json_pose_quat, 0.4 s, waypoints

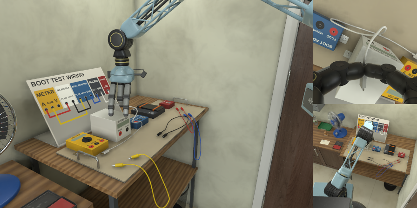R 813 -223 147, -3 5 -100, -16 99 5, 0, tips 0 -12 158, 30 98 175, 0 8 161, -30 98 175. Base. Camera 449 606 452, 24 -92 -32, -97 -26 0
{"arm": {"position": [0.813, -0.223, 0.147], "rotation": [0.011, 0.081, -0.996, -0.024], "gripper": 0.000, "thumb": [0.000, -0.012, 0.158], "index": [0.030, 0.098, 0.175], "middle": [0.000, 0.008, 0.161], "ring": [-0.030, 0.098, 0.175]}, "base": [0.000, 0.000, 0.000]}

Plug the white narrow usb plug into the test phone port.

{"arm": {"position": [0.847, -0.206, 0.131], "rotation": [0.010, 0.106, -0.994, -0.021], "thumb": [0.000, 0.003, 0.149], "index": [0.030, 0.095, 0.176], "middle": [0.000, -0.016, 0.144], "ring": [-0.030, 0.096, 0.176]}}
